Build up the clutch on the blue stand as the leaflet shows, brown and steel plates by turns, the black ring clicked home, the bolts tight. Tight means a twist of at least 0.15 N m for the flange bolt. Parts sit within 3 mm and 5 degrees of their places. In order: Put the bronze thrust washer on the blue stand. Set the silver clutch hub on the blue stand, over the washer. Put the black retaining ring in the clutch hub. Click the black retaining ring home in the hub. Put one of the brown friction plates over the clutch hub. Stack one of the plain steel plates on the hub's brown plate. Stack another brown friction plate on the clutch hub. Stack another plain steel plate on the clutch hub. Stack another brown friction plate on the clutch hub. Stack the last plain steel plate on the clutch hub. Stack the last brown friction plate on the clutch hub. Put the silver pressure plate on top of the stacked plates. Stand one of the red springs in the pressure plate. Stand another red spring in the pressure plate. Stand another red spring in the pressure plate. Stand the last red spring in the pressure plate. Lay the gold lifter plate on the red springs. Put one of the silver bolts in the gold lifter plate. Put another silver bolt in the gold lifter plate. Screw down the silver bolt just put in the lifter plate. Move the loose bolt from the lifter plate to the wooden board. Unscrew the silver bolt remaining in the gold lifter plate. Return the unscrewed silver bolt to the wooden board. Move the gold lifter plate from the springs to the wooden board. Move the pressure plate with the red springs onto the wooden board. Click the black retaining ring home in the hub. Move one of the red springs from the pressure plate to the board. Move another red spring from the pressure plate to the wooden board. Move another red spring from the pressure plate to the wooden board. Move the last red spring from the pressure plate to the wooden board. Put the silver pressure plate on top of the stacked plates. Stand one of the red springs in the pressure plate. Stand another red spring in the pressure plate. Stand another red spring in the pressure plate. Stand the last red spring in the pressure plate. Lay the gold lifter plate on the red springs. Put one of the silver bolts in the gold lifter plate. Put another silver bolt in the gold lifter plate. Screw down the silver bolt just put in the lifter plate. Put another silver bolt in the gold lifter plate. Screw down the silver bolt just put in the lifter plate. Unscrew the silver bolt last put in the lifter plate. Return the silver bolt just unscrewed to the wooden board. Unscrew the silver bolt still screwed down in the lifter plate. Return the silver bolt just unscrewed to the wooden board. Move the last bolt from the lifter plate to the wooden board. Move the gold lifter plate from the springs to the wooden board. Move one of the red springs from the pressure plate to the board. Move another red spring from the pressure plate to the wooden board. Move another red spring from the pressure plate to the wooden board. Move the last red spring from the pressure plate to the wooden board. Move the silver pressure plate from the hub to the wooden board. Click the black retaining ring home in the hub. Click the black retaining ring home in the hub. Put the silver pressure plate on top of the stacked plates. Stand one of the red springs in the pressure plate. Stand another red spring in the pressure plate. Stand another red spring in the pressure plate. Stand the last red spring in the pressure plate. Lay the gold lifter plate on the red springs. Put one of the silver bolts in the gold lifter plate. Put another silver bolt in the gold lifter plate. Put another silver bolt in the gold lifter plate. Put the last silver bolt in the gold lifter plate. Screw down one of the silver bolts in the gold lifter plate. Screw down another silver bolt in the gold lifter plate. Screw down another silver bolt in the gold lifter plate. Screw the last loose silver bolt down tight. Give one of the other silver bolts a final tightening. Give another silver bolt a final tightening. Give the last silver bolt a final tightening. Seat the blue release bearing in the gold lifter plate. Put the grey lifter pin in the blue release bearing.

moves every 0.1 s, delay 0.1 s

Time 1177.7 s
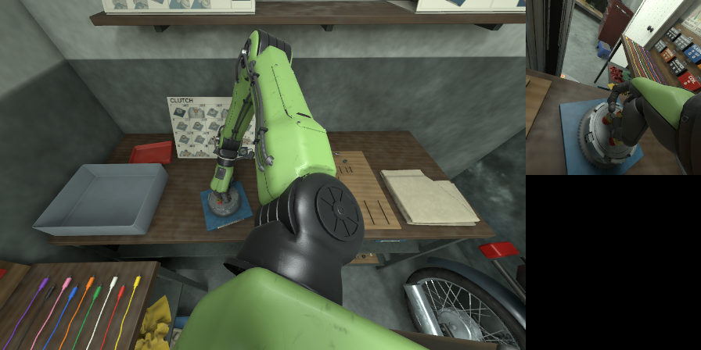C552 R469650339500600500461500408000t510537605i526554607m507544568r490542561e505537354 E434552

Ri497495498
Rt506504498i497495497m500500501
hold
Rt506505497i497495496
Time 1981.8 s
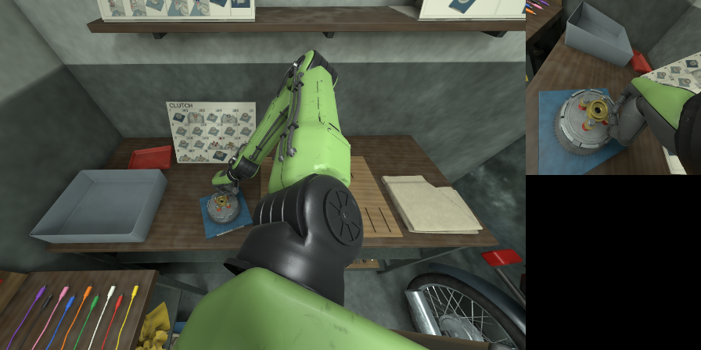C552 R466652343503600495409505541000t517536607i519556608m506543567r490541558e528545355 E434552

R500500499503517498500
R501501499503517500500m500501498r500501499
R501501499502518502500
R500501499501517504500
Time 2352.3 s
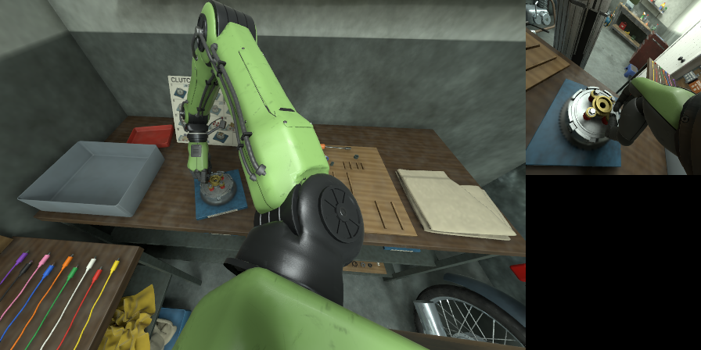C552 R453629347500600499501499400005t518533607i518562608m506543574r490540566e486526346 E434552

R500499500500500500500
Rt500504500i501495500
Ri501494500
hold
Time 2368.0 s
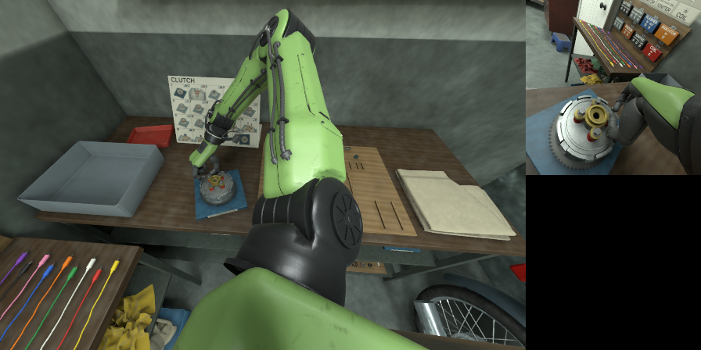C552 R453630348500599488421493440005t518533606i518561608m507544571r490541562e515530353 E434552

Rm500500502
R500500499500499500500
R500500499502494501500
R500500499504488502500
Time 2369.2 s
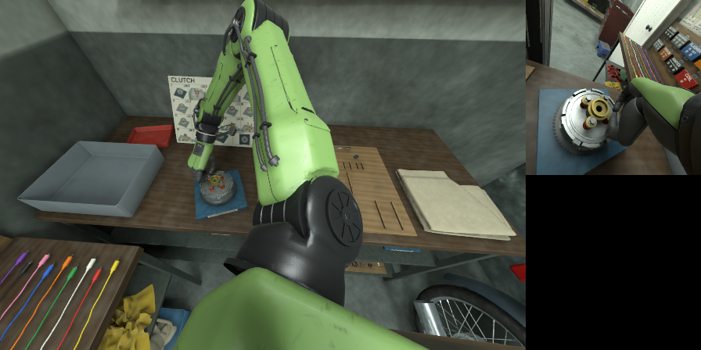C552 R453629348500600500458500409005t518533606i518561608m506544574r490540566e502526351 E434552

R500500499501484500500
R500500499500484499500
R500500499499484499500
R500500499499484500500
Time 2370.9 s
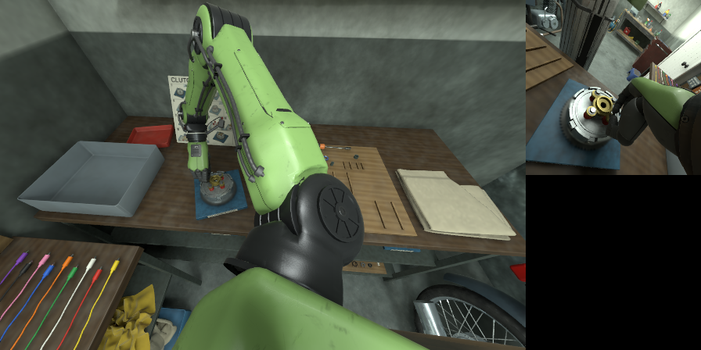C552 R453629347500600498503498400000t518535606i519556608m506544573r490540565e485527346 E434552

Rt500507497i501492496m500500497r500500497
Rm500500497r500500497
R500499500500501500500m500500497
R500500500501507500500m500500497r500501497
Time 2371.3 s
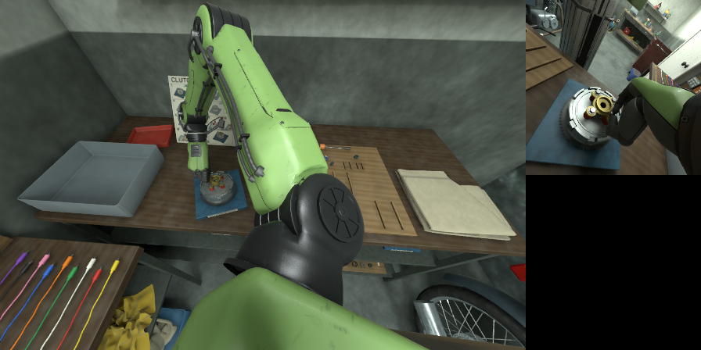C552 R453629347500600498503498400000t518535606i519556608m506544569r490540561e485527346 E434552

R500500500502514500500m500500497
R500500500502517500500
R500500501501517500500m500500497r500501497
R500500501501517500500
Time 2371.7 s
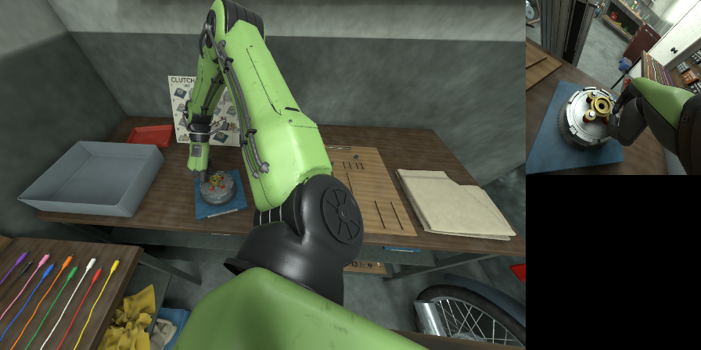C552 R453629347500600501483501401000t518535606i519556608m506544566r490541559e490525348 E434552

R500500501500517501500
R500500501499517501500m500501498r500501499
R500500501498517500500
R500500501498517500500
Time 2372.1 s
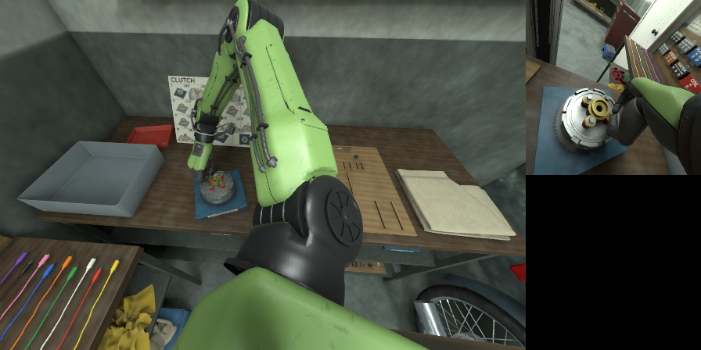C552 R453629347500600501459500409000t518536606i518556608m506545563r490543556e499526350 E434552

R500500501497517500500
R500500501496517500500
R500500501496517500500
R500500501495517499500
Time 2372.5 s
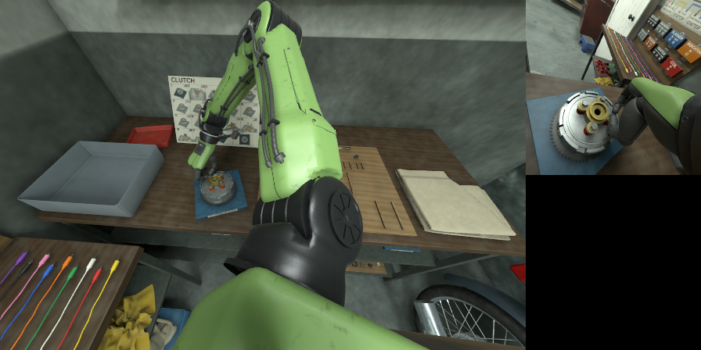C552 R453629347500600496437497423000t518536606i518556608m506545563r490543556e508527352 E434552

R500500501495516499500
R500500502494516499500
R500500502494515498500t500505498i501494497
R500500501496510499500t500502499i500498499
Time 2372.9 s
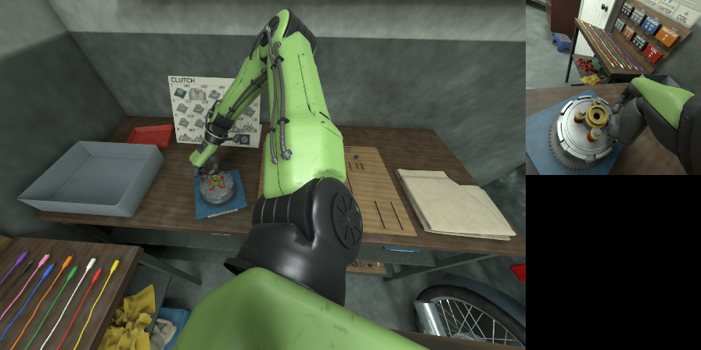C552 R453629348500599487420492441000t518536606i518556608m506545563r490543556e515530353 E434552

Rt500499500i500501500
Rt500497500i500502500
Rt500496501i499504500
Rt500498500i499505500m500499503r500499502
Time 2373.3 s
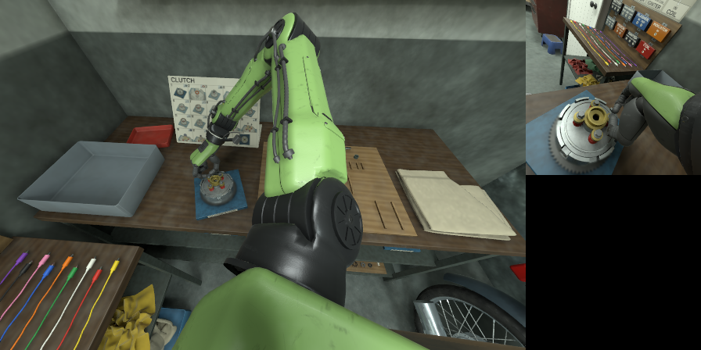C552 R453629348499599485416491446002t518534606i518557608m506545563r490543556e518532354 E434552

Rt500499500m500499507r500499505
Rm500498507r500499505
Rm500499507r500499506
Rm500500502r500499505
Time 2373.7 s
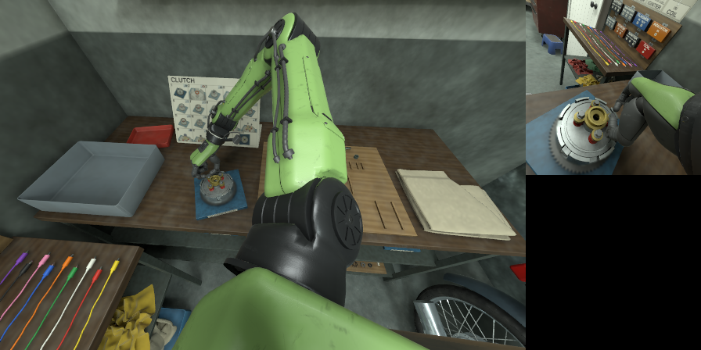C552 R453629348499599485416491446005t518533606i518562608m506543569r490542561e518532354 E434552

Rm500500502r500499504
Rm500500502
Rm500500502r500500501
R500500500500499500500m500501502r500500501
R500500499503493500500
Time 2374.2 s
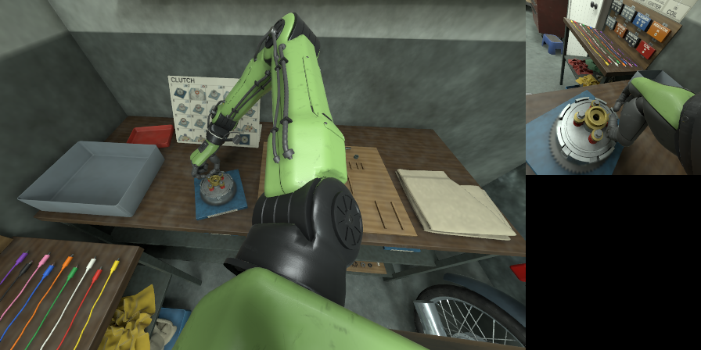C552 R453629348499599485417491446005t518533606i518562608m506543573r490541565e518532354 E434552

R500500499506486501500
R499500499506484501500
R499499499506484501500
R500500499505483501500
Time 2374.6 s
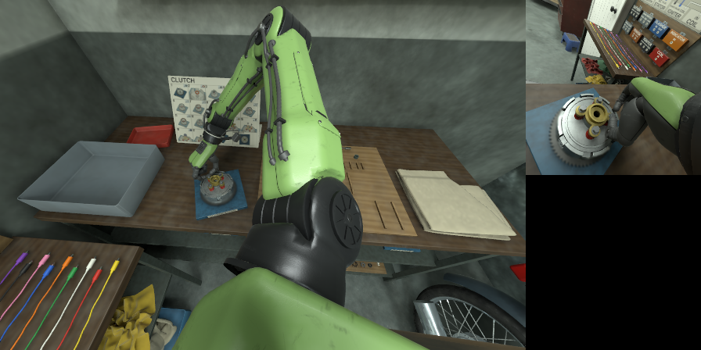C552 R453629348500600493429495430005t518533606i518562608m506544574r490540566e513529353 E434552

R501500499504483501500
R500500499504483500500
R500500499503483500500
R499499498502483500500
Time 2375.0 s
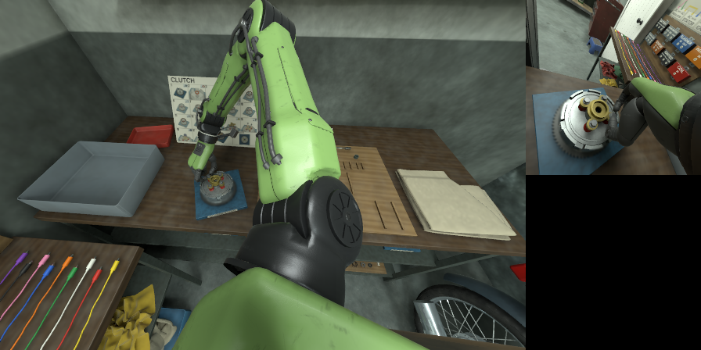C552 R453630348500600499449500414005t518533606i518562608m506544574r490540566e505527351 E434552

R500500499502483500500
R500500499501483500500
R500500499500483500500
R500500499500483500500
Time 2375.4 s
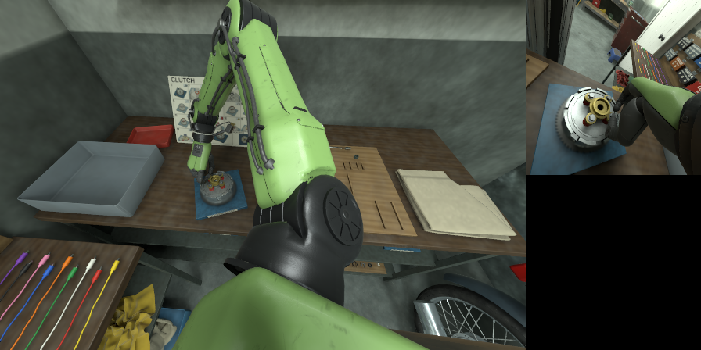C552 R453629347500600501473501404005t518533606i518562608m506544574r490540566e496525349 E434552

R500500500499483499500
R500500500498483499500
R500500500498485500500
R500500500498491500500
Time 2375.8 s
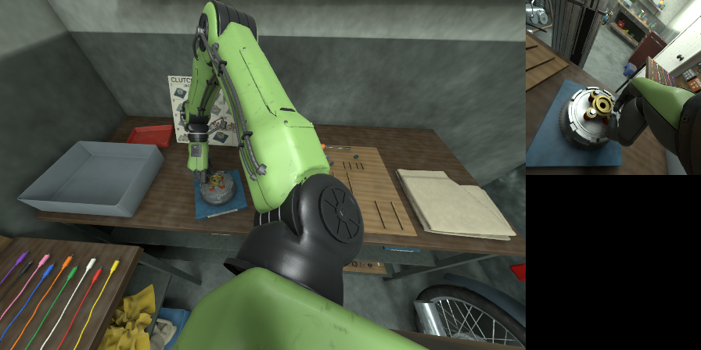C552 R453629347500600499498499400005t518533606i518562608m506544574r490540566e488526347 E434552

hold
hold
R500500499500500500500t500504501i501495500
hold
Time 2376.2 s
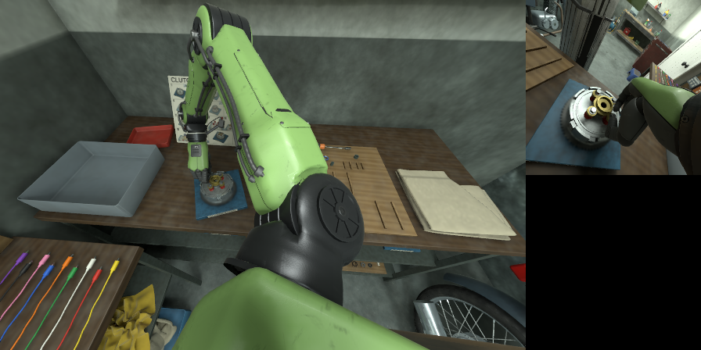C552 R453629347500600498503498400005t518533606i518562608m506544574r490540566e485527346 E434552

Rt500504500i501494499
Rt500498500i500494500
Ri500495500
Rt500500499i500498499
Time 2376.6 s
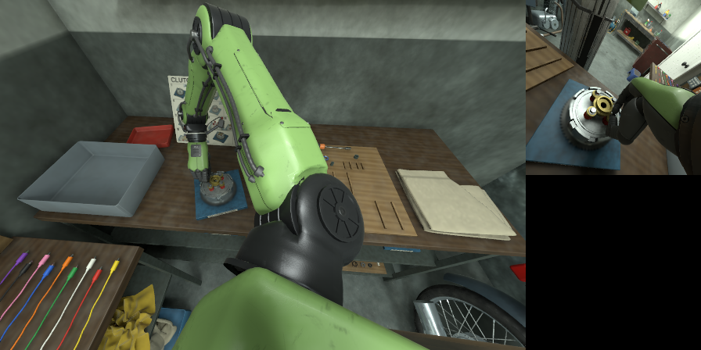C552 R453629347500600498504498400000t517534607i518556609m506544574r490540566e485527346 E434552

Rt501504498i501497497m500500498r500500498
Rt501505497i501496496m500500497r500500497
Rt500507497i501493496m500500497
Rt500507497m500500497r500500497
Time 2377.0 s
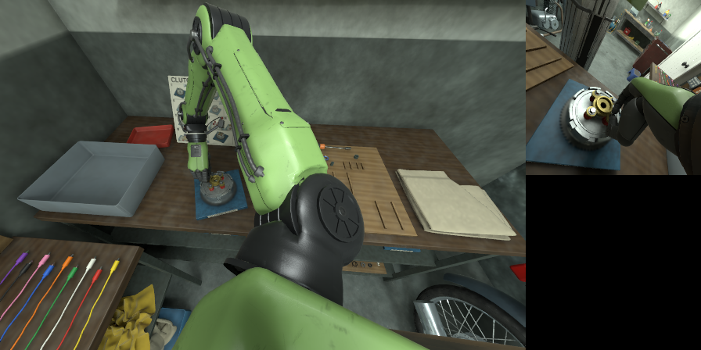C552 R453629347500600498504498400000t518535606i519556608m507544572r490541564e485527346 E434552

R500500500500501500500i501492496m500500497r500500497
R500500501501507500500t501508496i502491495m500500497
R500500501502513500500m500500497r500500497
R500500501502515500500m500500497
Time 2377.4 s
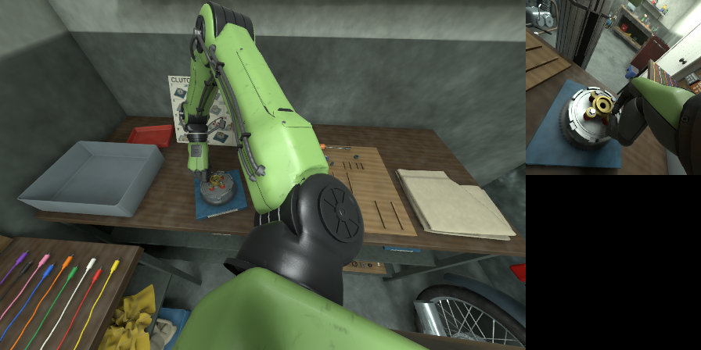C552 R453629347500600499497499400000t518535606i519556608m507544568r490541561e486526347 E434552

R500500501502516500500
R500500501501516500500t500508496m500500497r500501498
R500500501500516501500
R500500501500516501500
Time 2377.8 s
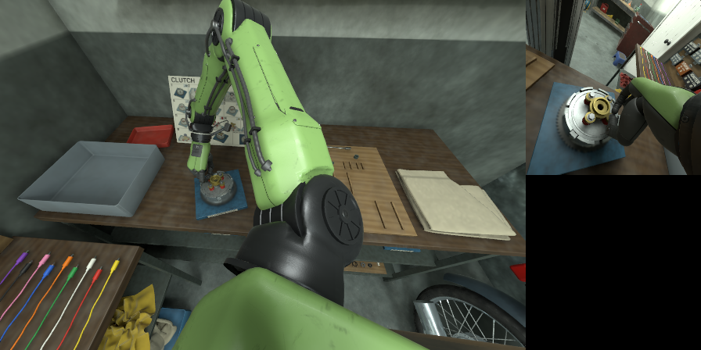C552 R453629347501600501474502404000t518535606i519555608m507544565r490541558e494525349 E434552

R500500501499516500500m500501498r500501498
R500500501498516500500
R500500501498516500500
R500500501497516500500
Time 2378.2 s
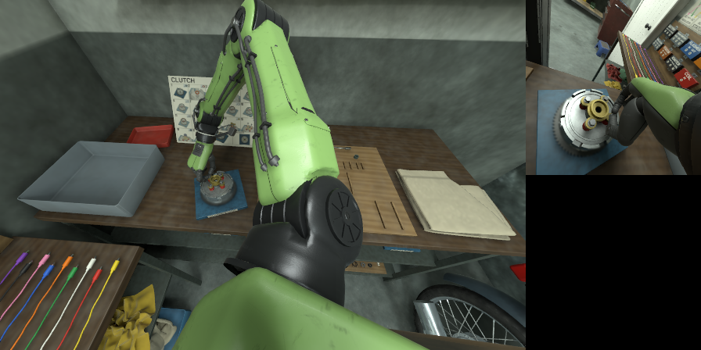C552 R453629347500600500451500413000t518535606i519555609m507545562r490542556e502526351 E434552

R500500501496516500500
R500500501496516500500
R500500502495516499500
R500500502495516499500
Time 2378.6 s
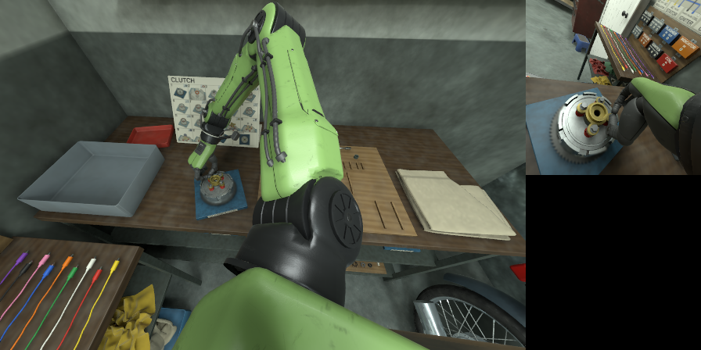C552 R453629347500600494432496427000t518535606i519556609m507545562r490542556e510528352 E434552

R500501501495514499500t500505497i501493496r500501500
R500501501497509499500t500502499i500498499r500501500
Rt500499500i500501500r500499500
Rt500497500i500502500r500499500
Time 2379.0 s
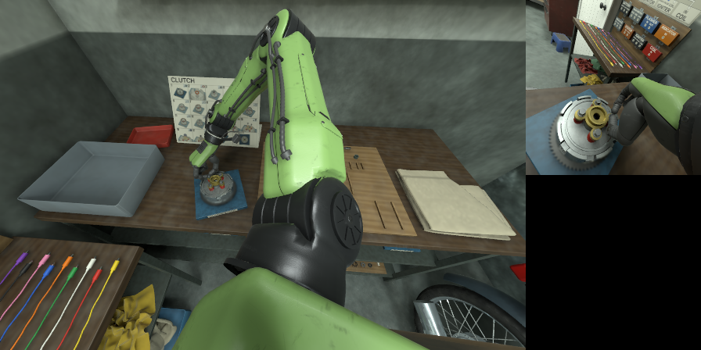C552 R453629348500599488420493440000t518535606i519556609m507545562r490543556e515530353 E434552

Rt500496501i500504500
Rt500497500i500504500
Rt500499500i499505500m500499502r500500502
Ri499503500m500499507r500499505
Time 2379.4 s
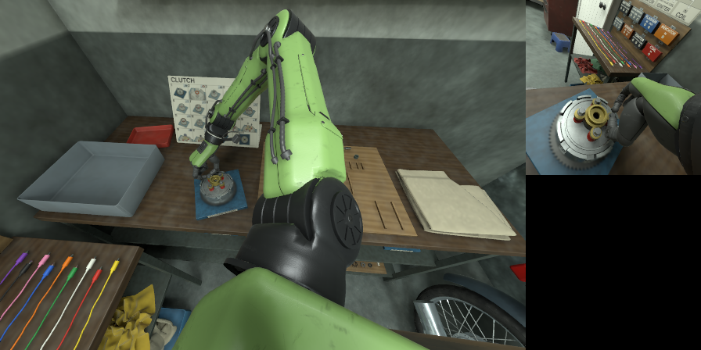C552 R453630348500599488420493440005t518532606i519560609m507545562r490542556e515530353 E434552

Ri499501499m500499509r500499506
Rm500499507r500499506
Rm500500505r500499505
Rr500499504
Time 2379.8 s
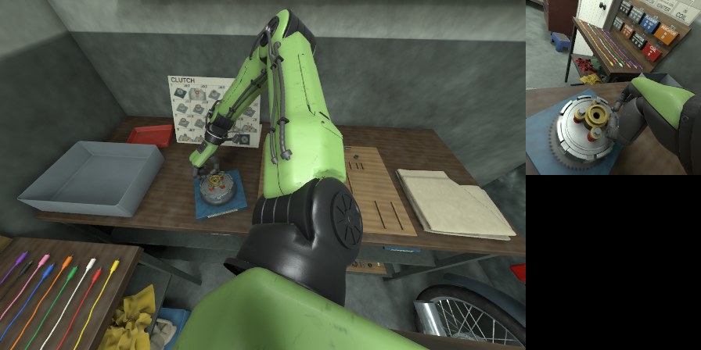C552 R453630348500599488420493440005t518532606i518562608m507543571r490541563e515530353 E434552

Rm500500502
R500499500500499500500
R500499499502493501500
R500500499505487502500
R500500499505485501500
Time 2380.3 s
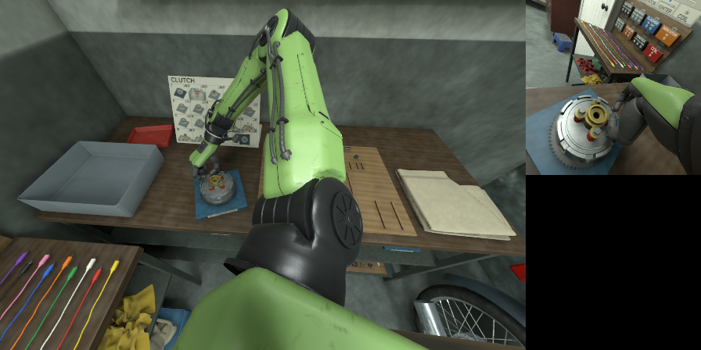C552 R453629348500599490423493436005t518532606i518562608m507543574r490540566e514530353 E434552

R500500499505485501500
R500500498504484501500
R500499499504484500500
R500499499503484500500
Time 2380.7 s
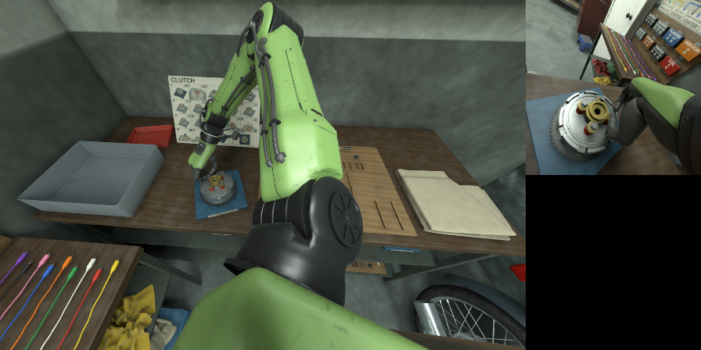C552 R453629348499600497440497420005t518532606i518562608m507543574r490540566e508527352 E434552

R500500499502484500500
R500500499502484500500
R500500499501485499500
R500500499501485499500
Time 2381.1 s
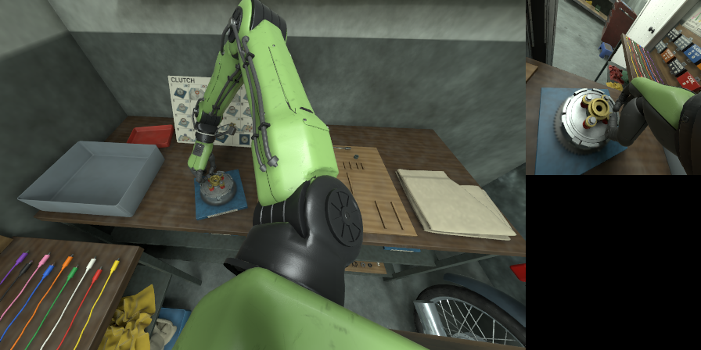C552 R453629347500600501461501408005t518532606i518562608m507543574r490540566e500526350 E434552

R500500499500484500500
R500499499499484500500
R500500500499484500500
R500500500498484500500
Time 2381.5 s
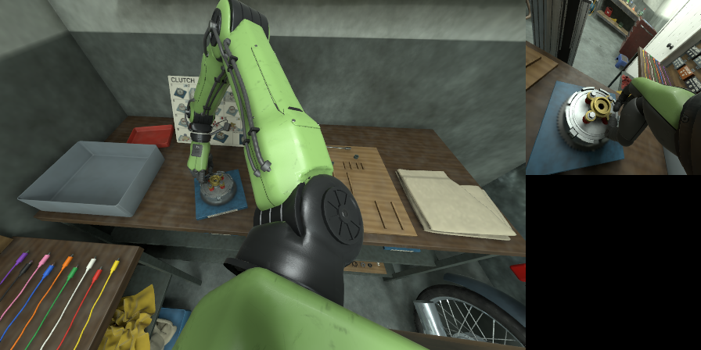C552 R453629347500600501484501401005t518532606i518562608m507543574r490540566e492525348 E434552

R500500499498486499500
R500500500499491500500
R500500500
R501499500500500500500
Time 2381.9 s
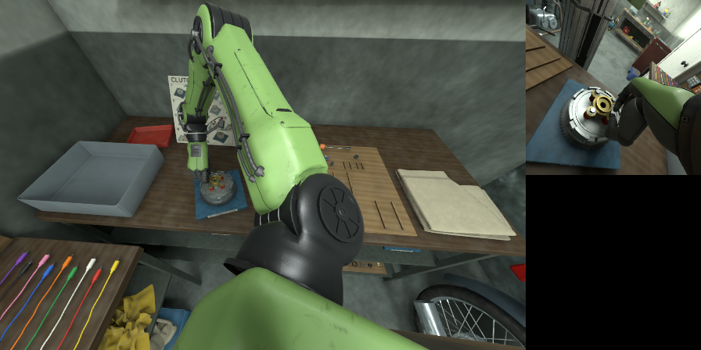C552 R453629347500600498503498400005t518532606i518562608m507543574r490540566e485527346 E434552

Rt499504500i500496500
R500500500t499505500i500495500
Rt500504500
Rt500502500i500495500
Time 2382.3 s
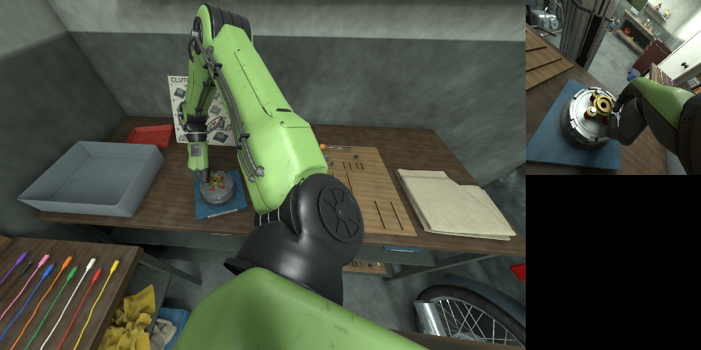C552 R453629347500600498504498400001t517535606i518559608m507543574r490540566e485527346 E434552

Rt500497500i500497500
Rt501500498i501497498
Rt501503497i501495496m500500498r500501498
R500500500t501506496i501493495m500500497r500500497
Rm500500497r500500497
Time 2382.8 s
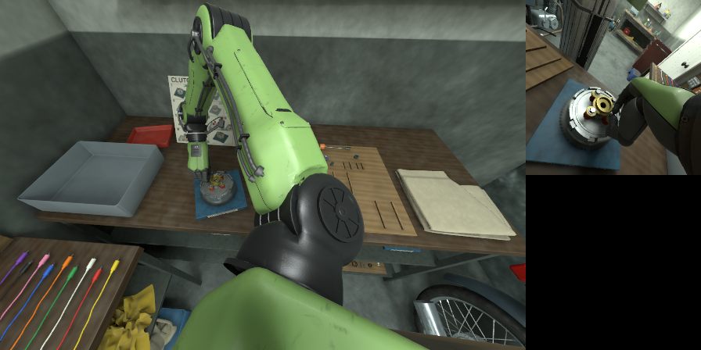C552 R453629347500600498504498400000t518535605i519556608m507543573r490540565e485527346 E434552

Rt501507497i502492496m500500497r500500497
R500500500500501500500m500500497r500500497
R500500500501507500500m500500497
R500500500502513500500t500507497m500500497r500501497
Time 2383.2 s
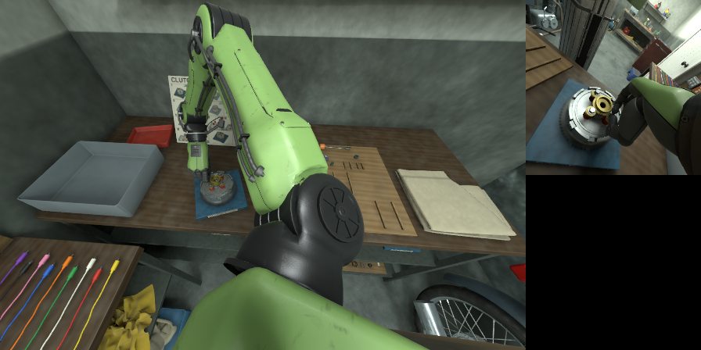C552 R453629347500600499502499400000t518535606i520556608m507543569r490540561e485526346 E434552

R501500501502516500500
R501500501501517500500m500500497r500501497
R500500501501517500500
R500500501500517501500
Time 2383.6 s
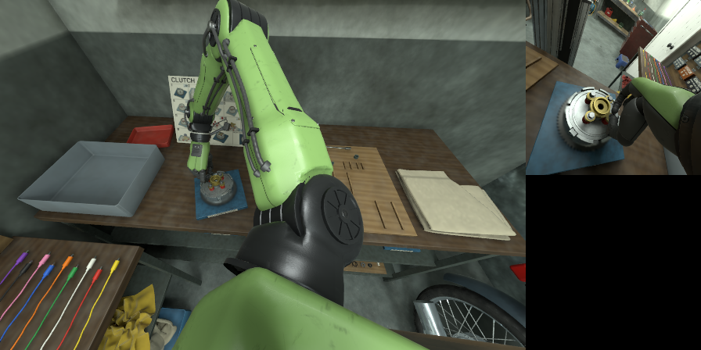C552 R453629347500600501478501402000t518535606i520556608m507543565r490541558e492525348 E434552

R500500501499517501500m500501498r500501499
R500500501499517500500
R500500501498517500500
R500500501497517500500
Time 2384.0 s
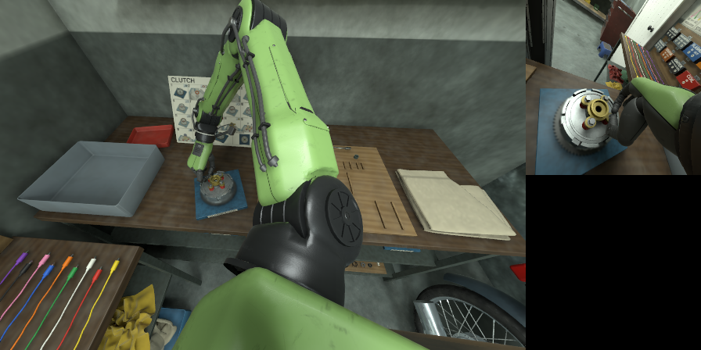C552 R453629347500600500454500411000t518535606i520556608m507544563r490542556e501526351 E434552

R501500501496517500500t500505498i500494497m500501499r500501499
R500500501496516500500t500503499i499496498m500501500r500501500
R500500501496516499500t500503498i500495497
R500501502495516499500t500504498
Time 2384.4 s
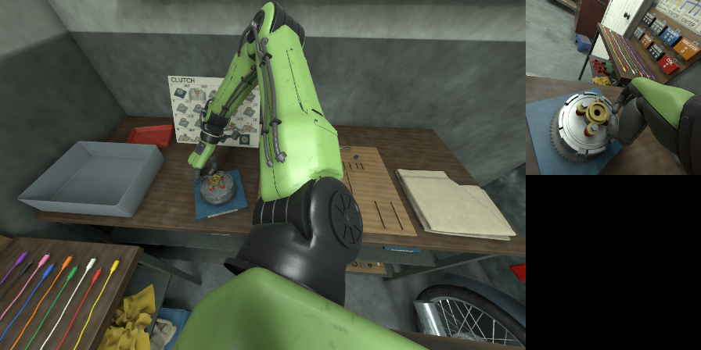C552 R453629348500600495434496425000t518536606i519556609m507545563r490543556e509528352 E434552

R500500502494516499500
R500500501494515499500t500503499
R500500501496510499500t500501499i500499499
Rt500499500i500501500
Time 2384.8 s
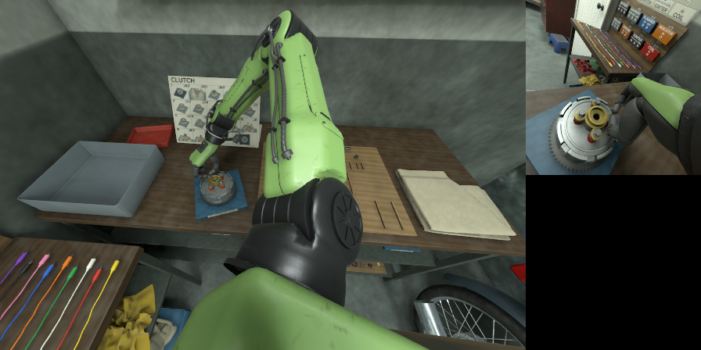C552 R453629348500599486418492443000t518536606i519556608m507545563r490543556e516531353 E434552

Rt500497500i499502500
Rt500496500i499504500
Rt500498501i499505500m500499503r500499503
Rm500499506r500499505
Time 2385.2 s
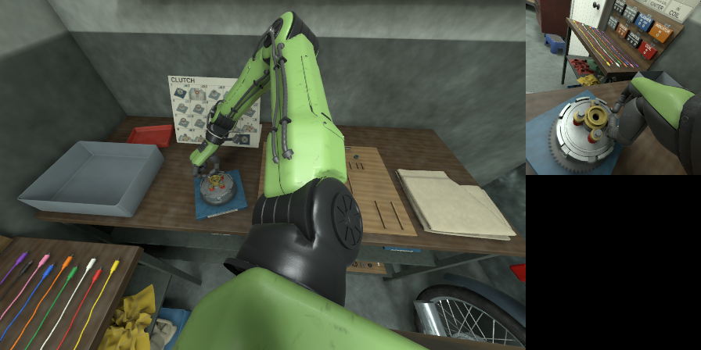C552 R453629348500599486418492444004t518533606i518559608m507545563r490543556e517531353 E434552

Rr500499505
Rm499500506r500499505
Rm499500505r500499504
Rm500499504r500498504
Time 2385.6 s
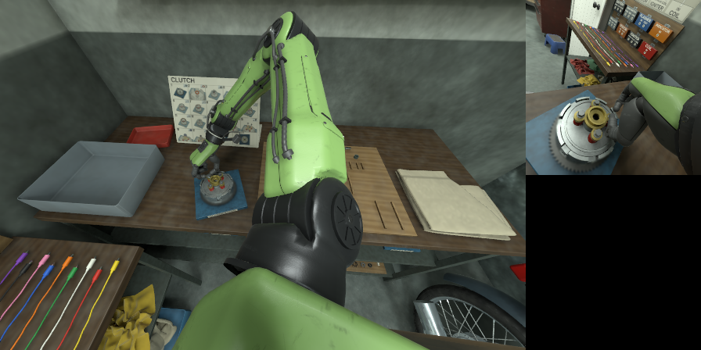C552 R453629348500599486418492444005t518533607i518562608m506544570r490542563e517531354 E434552

Rm500500502
Ri500499499m500500502
R500500500501499500500
R500500499503493501500
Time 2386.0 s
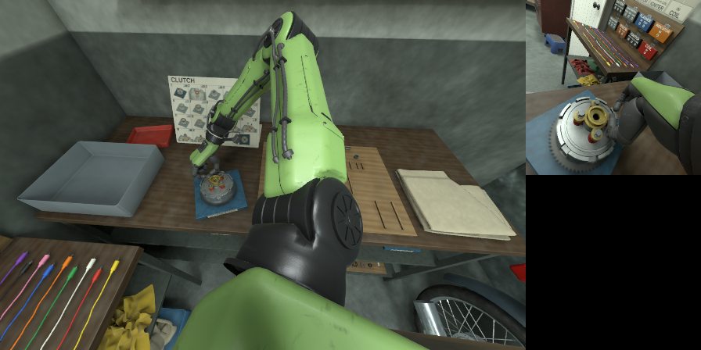C552 R453629348500599486418492444005t518533607i518562608m506543573r490540566e517531353 E434552

R500500499505487501500
R500500499506484501500
R500500498506483501500
R500500498505483501500
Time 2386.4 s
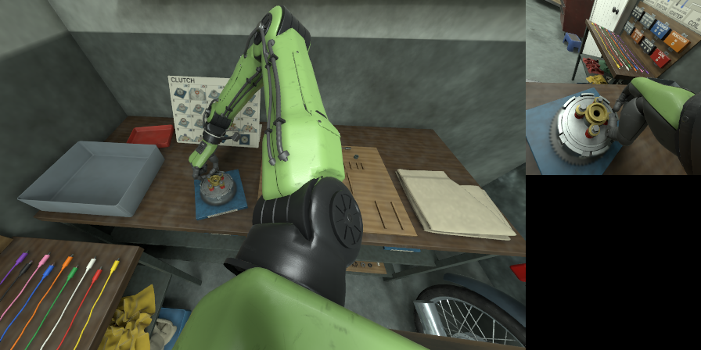C552 R453629348500600493430495429005t518533607i518562608m506543574r490540566e512529353 E434552

R500500499504484501500
R500500499503484500500
R500500499503483500500
R499500499502483500500
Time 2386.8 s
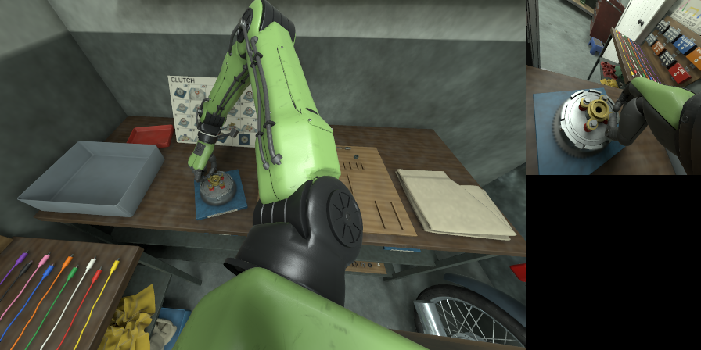C552 R453629347500600499450499413005t518533607i518562608m506543574r490540566e504527351 E434552

R500500499502484500500
R500500499501484500500
R500499499500483500500
R500500499500483499500
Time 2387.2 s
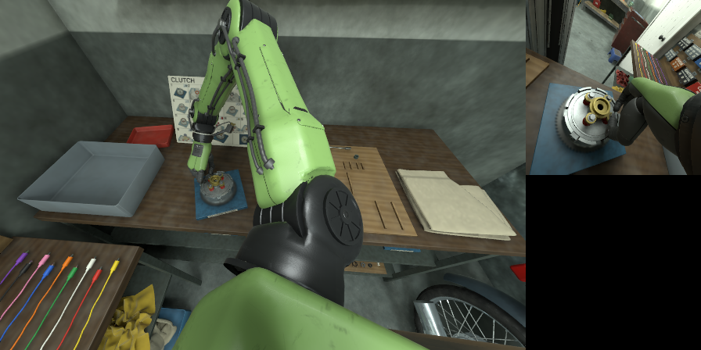C552 R453629347500600501473501404005t518533607i518562608m506543574r490540566e496525349 E434552

R500500500499484499500
R501500499498484500500
R501500499498485500500
R500500500499490500500
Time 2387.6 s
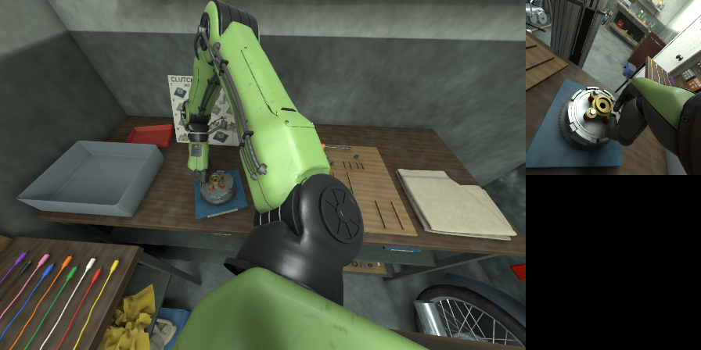C552 R453629347500600499498499400005t518533607i518562608m506543574r490540566e488526347 E434552

hold
hold
Rt500504500i501496500
Ri501495500
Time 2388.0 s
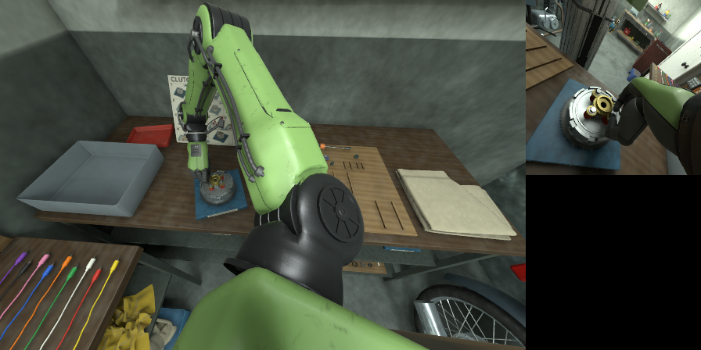C552 R453629347500600498504498400005t518533607i518562608m506543574r490540566e485527346 E434552

hold
Rt500498500i500495500
Ri500495500
Rt500499499i500499499
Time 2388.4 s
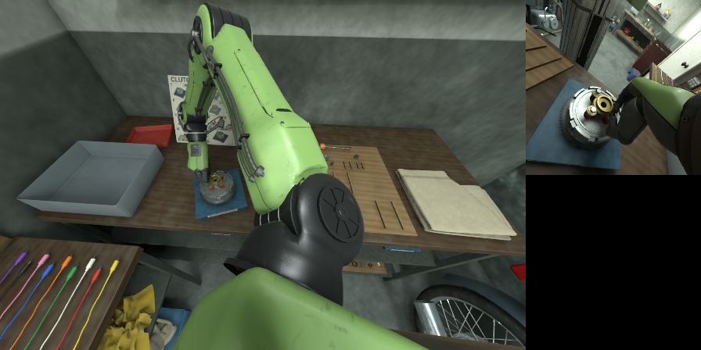C552 R453629347500600498504498400000t518535607i519556608m506544574r490540566e485526346 E434552

Rt500503497i501497497m500500498r500500499
Rt500505497i501496497m500500497r500500497
Rt500506497i501494497m500500497
Rm500500497r500500497
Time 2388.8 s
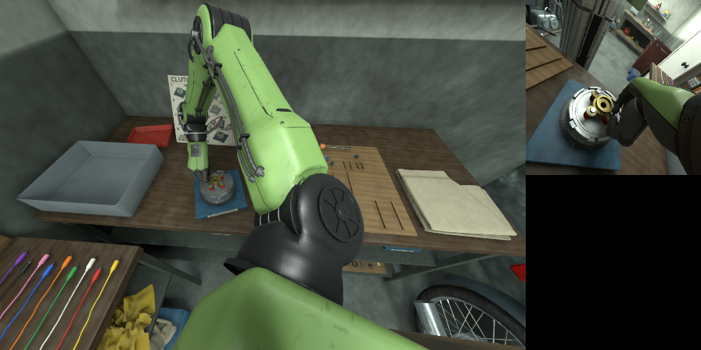C552 R453629347500600498504498400000t518535606i519556608m506544572r490540564e485526346 E434552

R500500500501501500500t500507497i501493496m500500497r500500497
R500500500502507500500t501508497i502492496m500500497
R500500501502513500500m500500497r500500497
R501500501502515500500m500500497r500501497
